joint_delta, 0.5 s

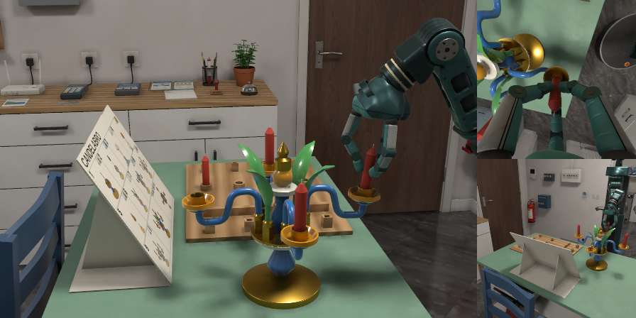R joints -14 47 97 -25 -102 -155, 616 80 237, 13 1 -99, -90 42 -12, 14, tips 0 -15 152, 11 6 152, -16 9 152. Torso joints 716. Base. Camera 1008 953 571, -16 -93 -32, -98 17 -1

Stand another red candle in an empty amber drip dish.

R501499500501502500522t500487500i513508500m488507500 B500500500
